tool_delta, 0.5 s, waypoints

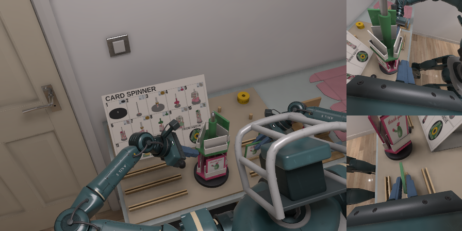R 263 1105 867, -68 70 -20, -29 0 96, 13. L 13 935 708, 76 61 24, 29 1 -96, 0. Base. Camera 1202, -4 73 69, 100 6 0

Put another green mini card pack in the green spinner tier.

R500500500500500500494 L500500500500500500500
